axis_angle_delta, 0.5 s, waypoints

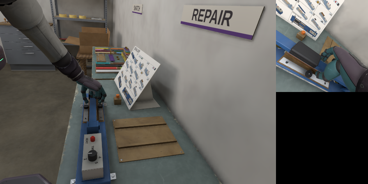R 484 68 110, 0 0 -100, 100 1 0, 43, tips 15 18 124, 24 76 126, 6 76 125, -10 41 64, -22 40 58. Base. Camera 497 -621 511, 25 86 -45, 97 -24 8

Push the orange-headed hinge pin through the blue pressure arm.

position: 0.0 1.1 6.9; thumb: 0.0 -0.1 0.0; index: 0.0 0.1 0.0; middle: 0.0 0.0 0.0; ring: 0.0 -0.1 0.2; little: 0.0 0.0 0.1
base: 0.0 0.0 0.0
